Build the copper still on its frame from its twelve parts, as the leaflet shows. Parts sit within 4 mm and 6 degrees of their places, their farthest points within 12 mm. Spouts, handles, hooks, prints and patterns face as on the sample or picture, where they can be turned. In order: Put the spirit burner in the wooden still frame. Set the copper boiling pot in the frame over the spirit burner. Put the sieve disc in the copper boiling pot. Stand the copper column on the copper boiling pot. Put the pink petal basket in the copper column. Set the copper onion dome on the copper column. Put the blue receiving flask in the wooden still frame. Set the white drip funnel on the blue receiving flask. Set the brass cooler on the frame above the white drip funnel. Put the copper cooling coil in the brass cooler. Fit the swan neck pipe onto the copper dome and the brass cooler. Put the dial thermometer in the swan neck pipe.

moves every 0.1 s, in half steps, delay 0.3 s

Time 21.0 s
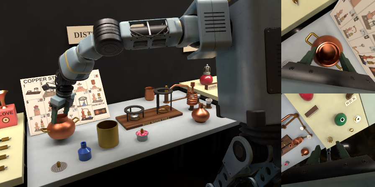C518 R652535577500600499599500514050e716505542 L405597477468594510533501595072e475506428

L593464551502508499500
L595466550502508499500
L597468549500510500500
L595472547499510498500
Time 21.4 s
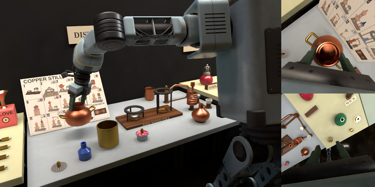C518 R652535577500600499599500514050e716505542 L424588488468594513539501592072e477502421

L597476549500508497500
L598482551502508499500e493512517
L599488549500508500500
L598492551500510500500
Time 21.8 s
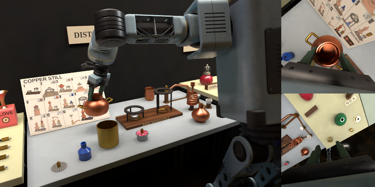C518 R652535577500600499599500514050e716505542 L445581499469594515545501589072e477501421

L599498552500510500500
L596502552500508500500
L590512546500508500500
L575522540502508499500
